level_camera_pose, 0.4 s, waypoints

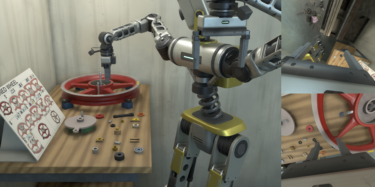R -177 437 1548, 0 100 1, 2 -1 100, 55. L 200 183 777, 0 100 0, -99 0 -11, 110. Base. Camera 616, 0 32 95, 100 1 0
R456609637500600501502499600055 L550546444500600500401500489110 B500500500

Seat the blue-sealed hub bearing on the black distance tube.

R468617603500600500502500600055
